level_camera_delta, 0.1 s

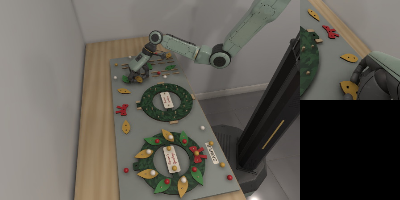R -86 750 880, -2 100 0, -88 -2 -47, 17, tips 23 31 129, 23 81 131, 8 53 78, -14 50 70. Base. Camera 1636, -2 72 69, 100 3 0

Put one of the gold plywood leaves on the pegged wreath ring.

R516476493500499500485t500503499i501495498m500500500r500500499 B500500500
